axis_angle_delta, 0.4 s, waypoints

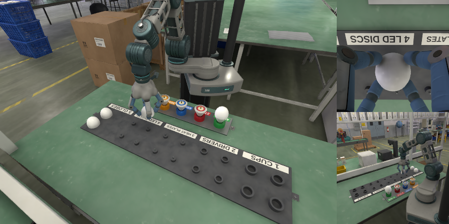R 358 -338 94, 0 -1 -100, 98 22 0, 53, tips 0 -36 157, 37 0 157, 0 35 157, -35 0 157. Base. Camera 926 -265 575, -75 3 -66, 7 100 -3

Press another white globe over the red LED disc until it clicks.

position: -1.6 15.6 2.3; rotation: 0.92 0.37 0.15 0.6; gripper: 3.8; thumb: 0.0 1.5 -0.5; index: -2.2 0.0 -0.9; middle: 0.0 -2.4 -0.9; ring: 2.1 0.0 -0.9
